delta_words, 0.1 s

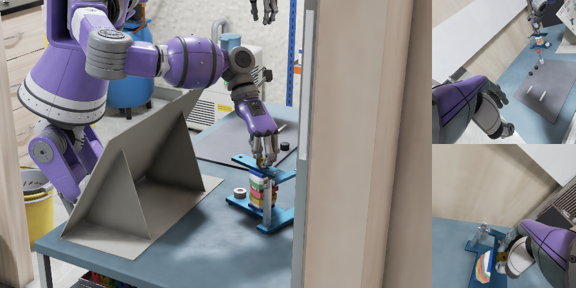R 105 662 1430, 1 100 0, 43 -1 -90, 17, tips 15 30 124, 23 61 124, 6 64 125, -10 43 56. L 139 506 2128, 0 100 0, -59 0 81, 39, tips 15 -20 124, 24 -73 125, 7 -74 126, -10 -41 66. Base. Camera 798, 0 40 92, 100 0 0

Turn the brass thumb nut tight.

R left 3 near 1 ccw 2 close 1t500499499i501500500m500501500r500500500 L right 0 open 1i500499500m499499500r500500500 B500500500
